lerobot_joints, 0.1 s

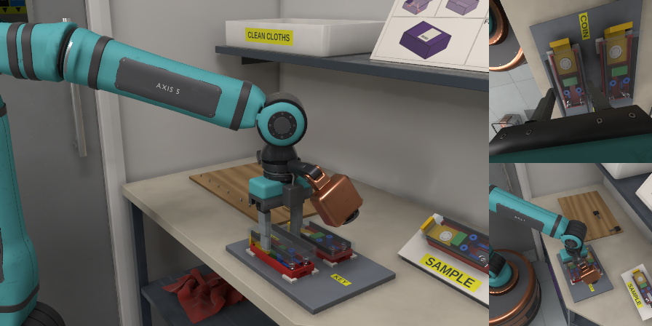R joints 37 -5 113 0 72 54, 481 -318 64, 0 0 -100, 100 -2 0, 58. Camera -48 -973 482, 54 78 -31, 82 -57 -2
{"j1.pos": 37.1, "j2.pos": -5.4, "j3.pos": 113.4, "j4.pos": 0.0, "j5.pos": 71.8, "j6.pos": 54.3, "grip.pos": 53}

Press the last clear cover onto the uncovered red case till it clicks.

{"j1.pos": 37.0, "j2.pos": -5.2, "j3.pos": 114.0, "j4.pos": 0.0, "j5.pos": 71.1, "j6.pos": 54.4, "grip.pos": 42}
